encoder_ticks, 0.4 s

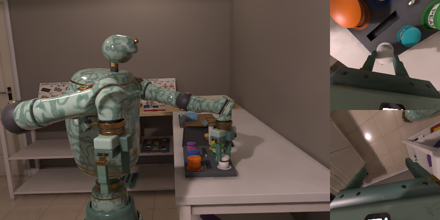R joints 97 98 -78 102 136 -125 48, 341 -563 192, 1 0 -100, -1 100 0, 110. L joints 83 -8 -70 47 103 -118 56, 569 -38 75, 0 1 -100, 58 81 1, 47. Torso joints 308. Base. Camera 656 -1160 490, -28 94 -19, 96 28 -4
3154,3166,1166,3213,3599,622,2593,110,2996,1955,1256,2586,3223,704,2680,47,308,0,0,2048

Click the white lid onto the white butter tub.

3154,3166,1166,3213,3599,622,2593,110,2983,1951,1251,2576,3195,729,2656,37,308,0,0,2048
